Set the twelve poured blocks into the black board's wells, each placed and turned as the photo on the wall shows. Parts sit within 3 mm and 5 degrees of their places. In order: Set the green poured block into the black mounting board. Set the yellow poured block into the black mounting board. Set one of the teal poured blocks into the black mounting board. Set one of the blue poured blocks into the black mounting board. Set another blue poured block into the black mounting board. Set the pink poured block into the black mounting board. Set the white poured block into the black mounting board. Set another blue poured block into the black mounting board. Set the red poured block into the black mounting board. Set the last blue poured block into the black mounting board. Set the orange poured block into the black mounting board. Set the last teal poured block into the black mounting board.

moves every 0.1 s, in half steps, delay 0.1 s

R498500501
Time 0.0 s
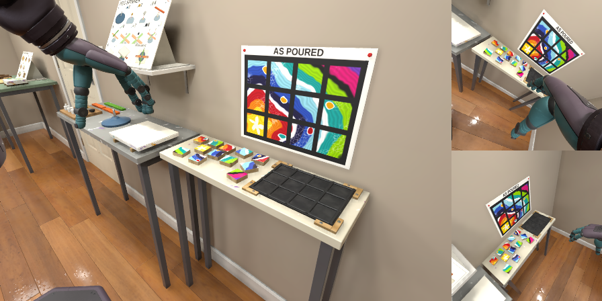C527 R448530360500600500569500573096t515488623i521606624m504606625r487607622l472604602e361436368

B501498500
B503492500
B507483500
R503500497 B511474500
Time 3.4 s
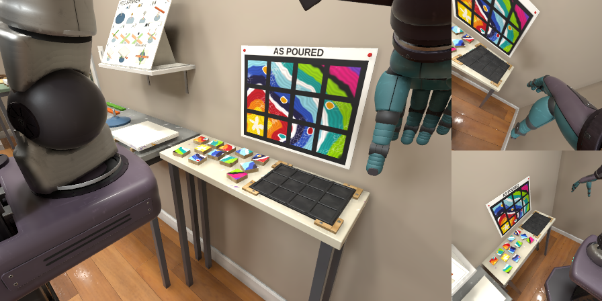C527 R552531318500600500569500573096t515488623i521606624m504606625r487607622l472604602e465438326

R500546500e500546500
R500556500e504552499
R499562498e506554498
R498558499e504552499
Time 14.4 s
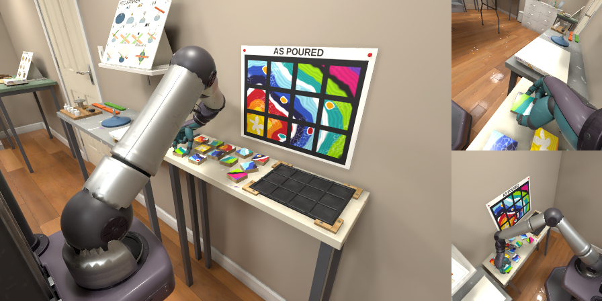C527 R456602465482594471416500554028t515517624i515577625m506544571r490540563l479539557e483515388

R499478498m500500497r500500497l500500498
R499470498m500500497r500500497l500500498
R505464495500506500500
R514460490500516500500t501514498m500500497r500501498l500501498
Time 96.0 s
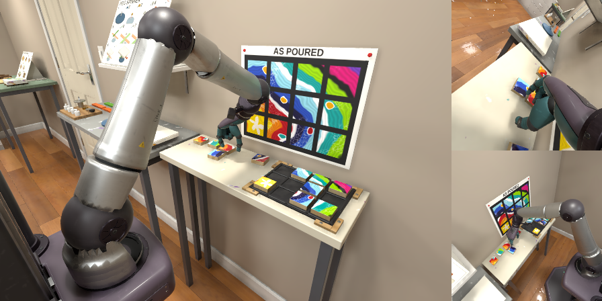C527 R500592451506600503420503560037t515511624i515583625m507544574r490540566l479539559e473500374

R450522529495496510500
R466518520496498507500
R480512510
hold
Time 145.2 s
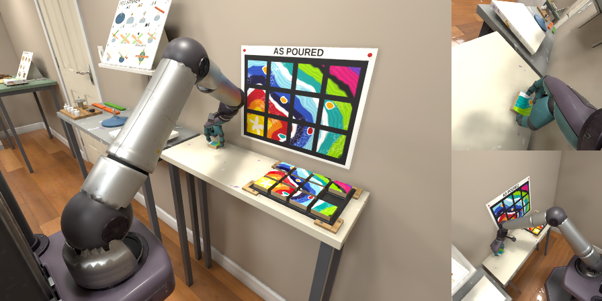C527 R489602481509599511422500563029t515516624i516576625m506544572r490540564l479539557e480511386

R501490498m500500497r500500497
R501482498m500500497r500500497l501501498
R499474498m500500497r500500497l500500498
R501466498
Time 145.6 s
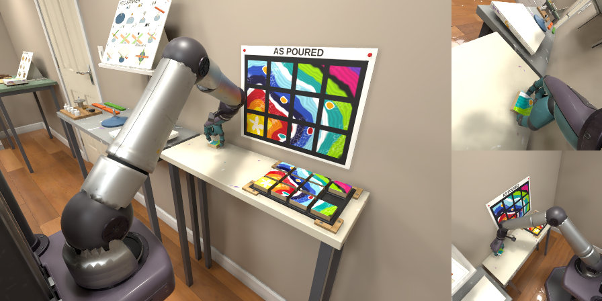C527 R489600481509599511422500563029t515516624i515576625m506544568r490540560l479540554e479511385

R507462490m500500497r500501497l500500498e490486493
R518460476
R534464459m500500497l500501498
R547468441500502500500
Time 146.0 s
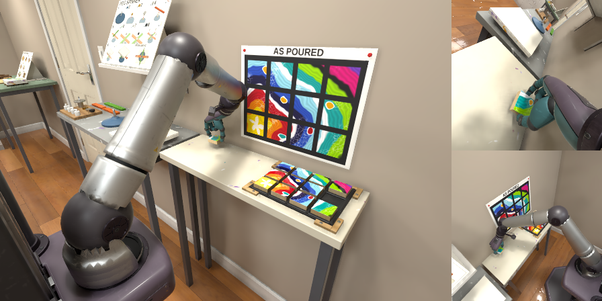C527 R490595479509599511422500563029t515516624i515576625m506544565r490541557l479540552e478508384

R564476426t501513498m500501498r499501499l500501499
R573482413
R581490404
R584494401t501513499r500502499
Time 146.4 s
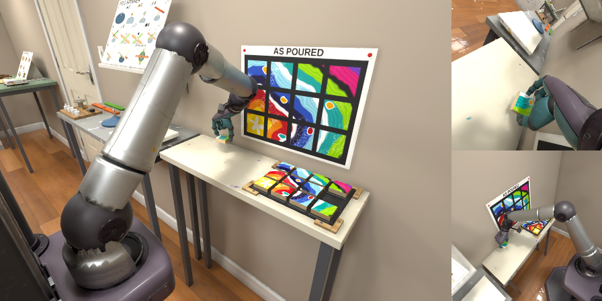C527 R500590468509599511423500564029t515516624i515576625m506545562r490542556l478542551e480504376

R586496401498502501500
R585498399e519492459
R585498399e518494462
R585498399500502500500e521498463
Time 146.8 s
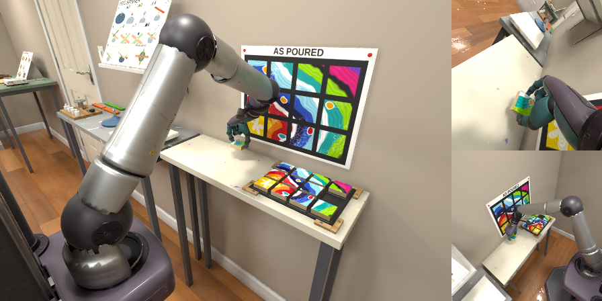C527 R514590452509599511423500564029t515516624i515576625m506545562r490543556l478542551e484502367

R585500399
R586500401
R586500401
R586498401
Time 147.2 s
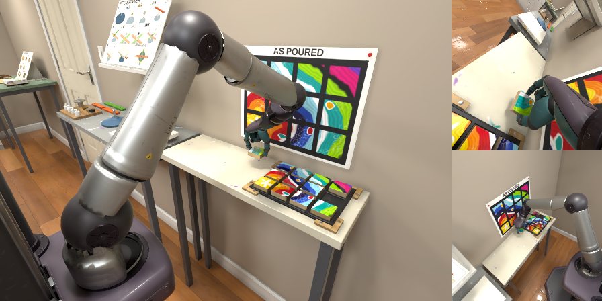C527 R531590433509599511424500565029t515516624i515576625m506545562r490543556l478542551e490502359

R585498399500502500500
R585498399
R585500399
R585500399
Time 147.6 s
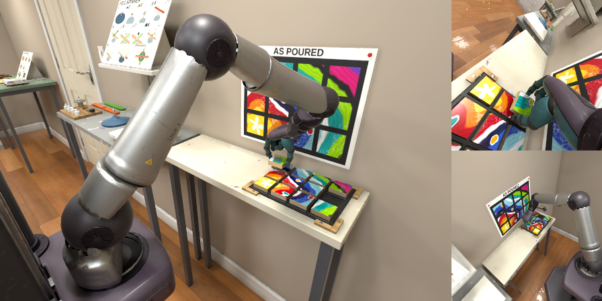C527 R546590416509599511425500566029t515516624i515576625m506545562r490543556l478542551e496504353

R585502399498502501500e541528476
R584504401e543534477
R581508404e545538477
R576512410500502500500e547542474
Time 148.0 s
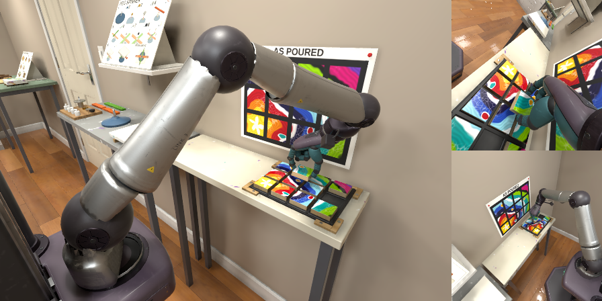C527 R559590401509599511425500566029t515516624i515576625m506545562r490543556l478542551e501508350

R565516421
R554518435499502498500
R541516453
R526512468
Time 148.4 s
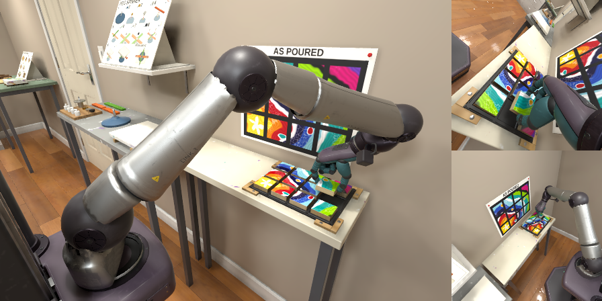C527 R572593386509599511426500567029t515516624i515576625m506545562r490543556l478542551e510516345

R515508481
R505504490
R501502496
hold
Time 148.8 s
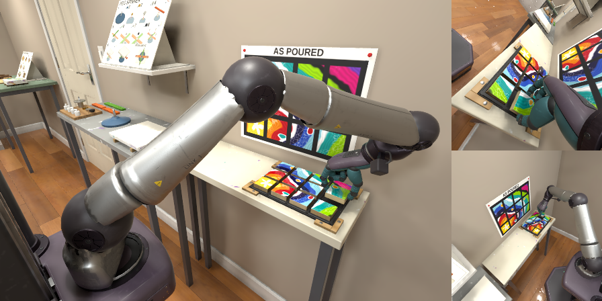C527 R575595382510599510426500567029t515516624i515576625m506545562r490543556l478542551e511518344

hold
R498500501
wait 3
R498498499
hold
R496498499
Rt502513498
hold
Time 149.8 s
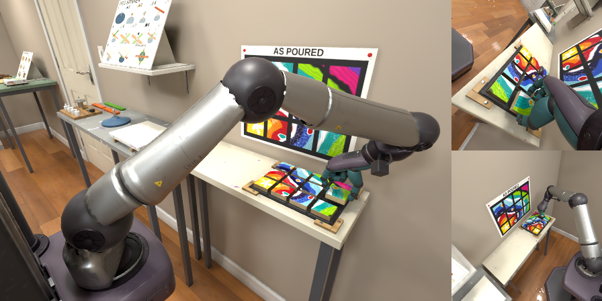C527 R575595382510599510426500567029t515516624i515576625m506545562r490543556l478542551e511518344

hold
R498510501501500502500
R498520501
R498522501
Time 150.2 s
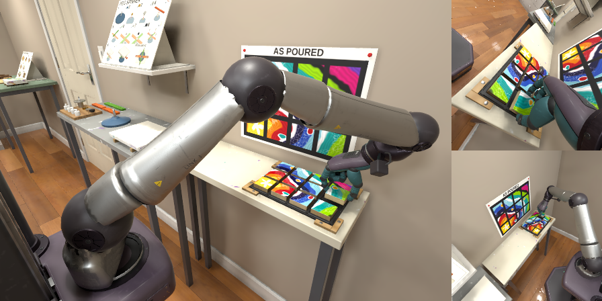C527 R575595382509599510426500567029t516516624i515576625m506545562r490543556l478542551e511518344

R498518501
hold
hold
hold
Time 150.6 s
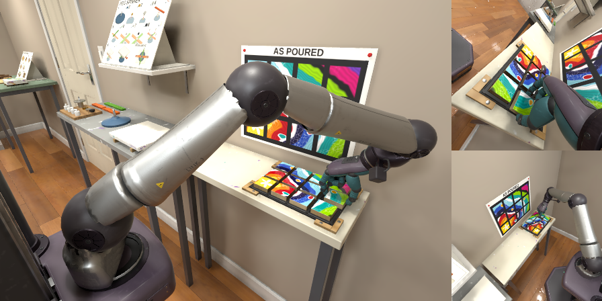C527 R575599383509599510426499567029t516516624i515576625m506545562r490543556l478542551e512519344

R498496499
R498494499
R499494496499498498500
R501494496
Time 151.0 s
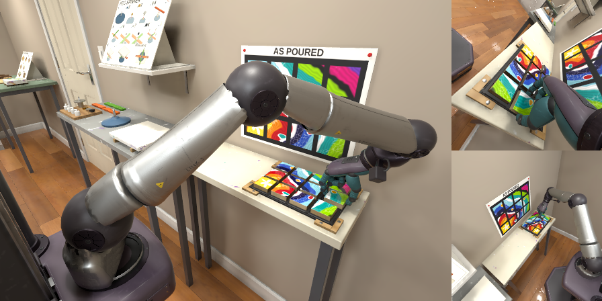C527 R575599382509599510426500567029t516516624i515576625m506545562r490543556l478542551e512519344

R501498496499498496500
R501504498
hold
hold
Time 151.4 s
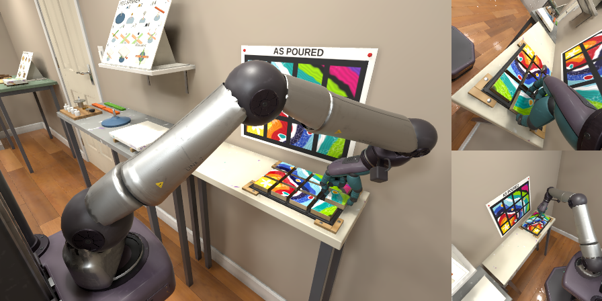C527 R575599382510599510425501566029t516516624i515576625m506545562r490543556l478542551e512519344

hold
Rt500510499i501490499
Rt500503500i500497500
Rt500499500i500501500
Rt500497500i500503500
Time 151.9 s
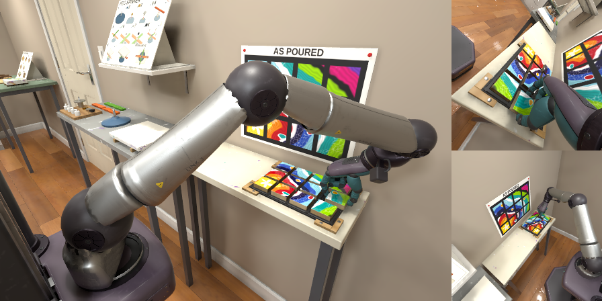C527 R575599382510599510425501566030t516516625i515577625m506545562r490543556l478542551e512519344

Rt500495500i500505500
hold
Ri500502500m500499502r500499502l500499501
Rm500499506r500498504l500499504
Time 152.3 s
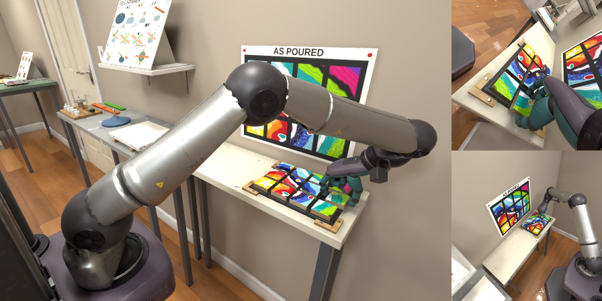C527 R575599382510599510425501566037t516511625i515582625m506545563r490543556l478541551e512519344

R498498499503500503500m500500507r500497505l501498506
R499492496512500513500t499500500m500500506r500499506
R501488496521500521500m500500506l500500502
R496490499518500520500r500501503l500500502
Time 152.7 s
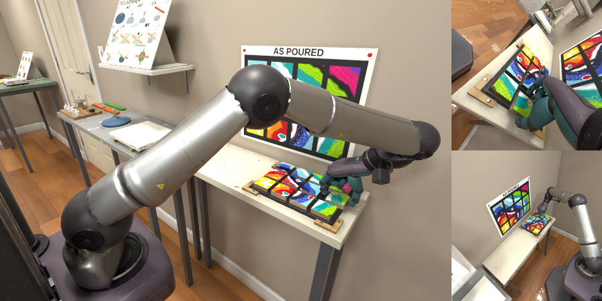C527 R575598382506599514425496566037t515510625i515582625m506544570r490541562l479539557e513520343

R488494508r500500502
R483496513r500500502l501499502
R485498513
R488498510r500499501l500500501
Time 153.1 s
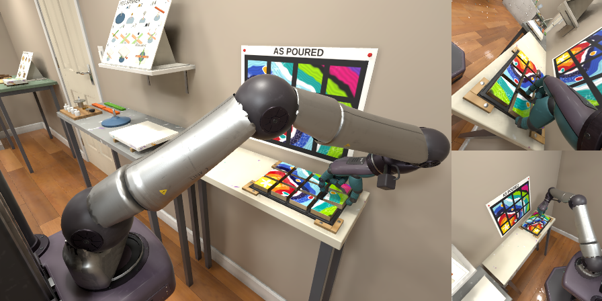C527 R574598383499598520426486566037t515510625i515582625m506544574r490541565l479539559e516523341

hold
R496498501
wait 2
R498494499
R498486499
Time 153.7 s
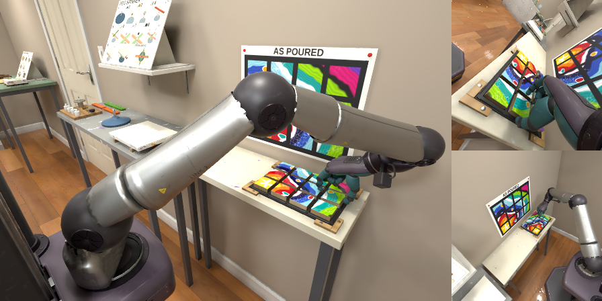C527 R573598384499598520426486566037t515510625i515582625m506544574r490540566l478539559e515523341

R498476499
R496472499
R487474499m500500501
R473478499
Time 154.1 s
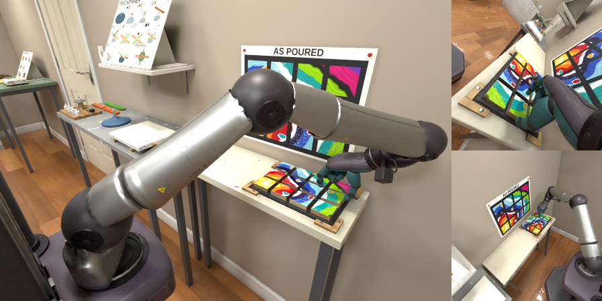C527 R572594384499598520426486566037t515510625i515582625m506544574r490540566l478539559e514521341

R451480497
R432476496
R412472496
R399468496
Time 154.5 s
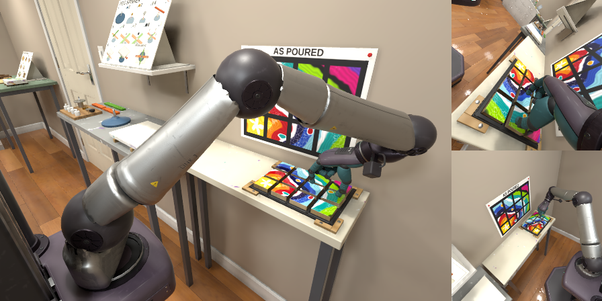C527 R562590384500598520426486566037t515510625i515582625m506544575r490540566l478539559e506511339

R388466495e413422496
R384466494
R382466494
R382468494
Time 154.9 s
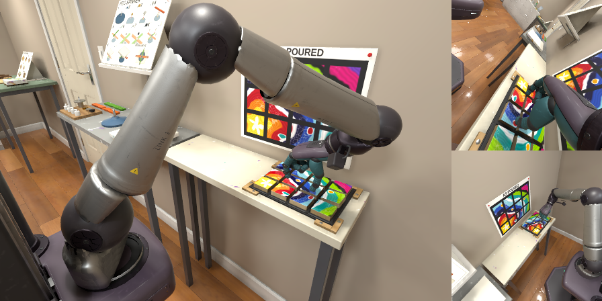C527 R543584383500598520426487566037t515510625i515582625m506544575r490540566l478539559e490498338

R384468494
R392470493
R407474495
R424478495
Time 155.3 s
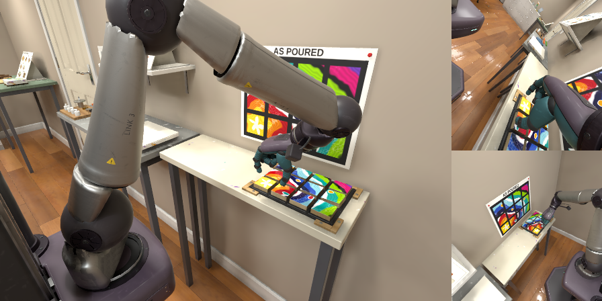C527 R525579382500598520426487566037t515510625i515582625m506544575r490540566l478539559e474490337

R443484496
R460488497
R477494498
R487496499
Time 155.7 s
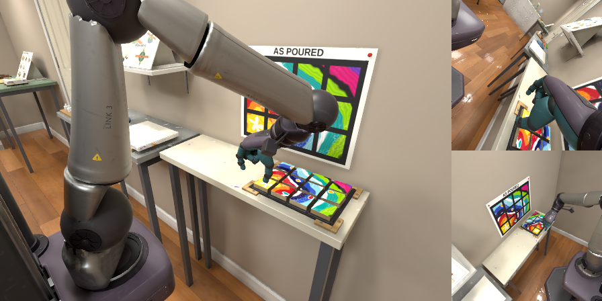C527 R517577382500598520426486566037t515510625i515582625m506544575r490540566l478539559e467487336

hold
R498498499
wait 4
R499500498
hold
hold
R513504501501504502500
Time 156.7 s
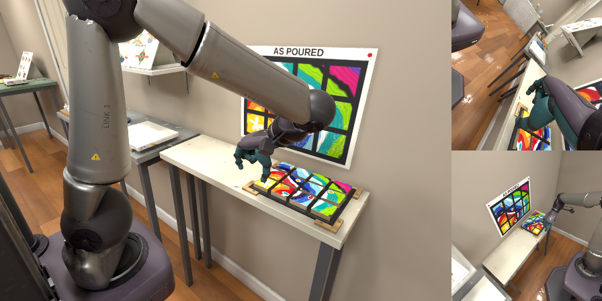C527 R516577382499598520426486566037t515510625i515582625m506544575r490540566l478539559e466487336

R527508501499510504500
R551514502500518506500
R571518502500522506500
R593520505500524506500
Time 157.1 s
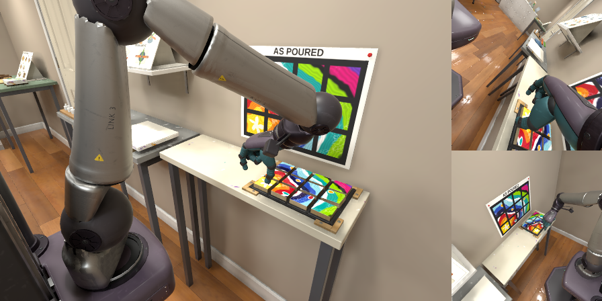C527 R520578382498598520429485569037t515510625i515582625m506544575r490540566l478539559e470488336

R608524507498524507500
R619526508498524507500
R623528507500524506500
R624526506500524506500
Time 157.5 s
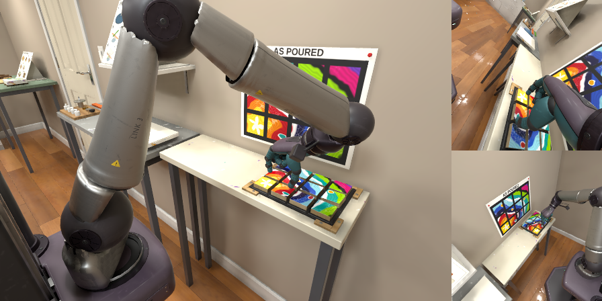C527 R538582383496598519441483578037t515510625i515582625m506544575r490540566l478539559e484494337

R624526506500524506500
R621526507500524506500
R614524507502524506500
R599520505502524506500
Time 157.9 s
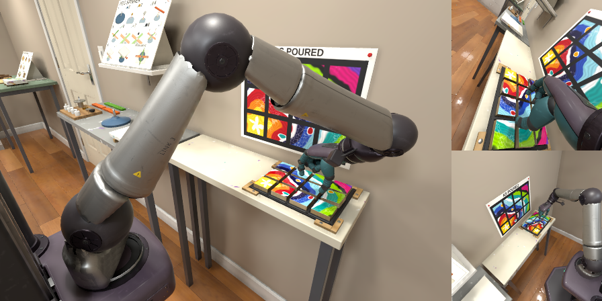C527 R562588385494598519455480587037t515510625i515582625m506544575r490540566l478539559e503509338

R582516504502524506500
R559512502501520504500
R540508501501514504500
R523502500501508502500
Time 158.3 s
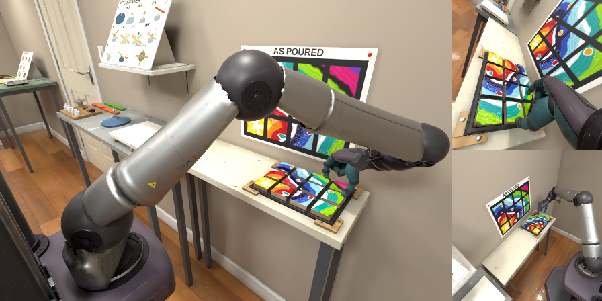C527 R575591385493598521466478591037t515510625i515582625m506544575r490540566l478539559e510516338

R511500501
R502500501
R498502501501502498500
hold
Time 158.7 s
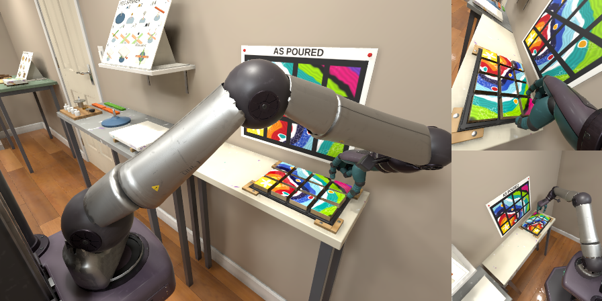C527 R578591386492597521469478592037t515510625i515582625m506544575r490540566l478539559e512518338

hold
R498498501500500500500
hold
hold
